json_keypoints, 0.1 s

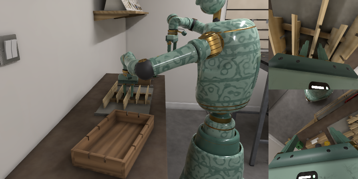R 376 -167 248, 0 0 -100, 0 100 0, 110. L 506 227 48, 0 0 -100, 95 32 0, 30. Base. Camera -68 1288 497, 43 -84 -33, -89 -45 0
{"right": {"points": [376.5, -166.8, 368.2, 376.3, -231.8, 248.2, 376.2, -101.8, 248.2]}, "left": {"points": [506.3, 226.7, 167.5, 530.1, 234.9, 47.6, 482.6, 219.1, 47.5]}, "base": [0.0, 0.0, 0.000]}

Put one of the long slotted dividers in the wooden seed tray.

{"right": {"points": [376.2, -166.7, 368.2, 376.1, -231.7, 248.2, 376.0, -101.7, 248.2]}, "left": {"points": [505.2, 226.8, 168.0, 514.9, 230.2, 48.0, 495.9, 223.9, 48.0]}, "base": [0.0, -0.1, 0.000]}
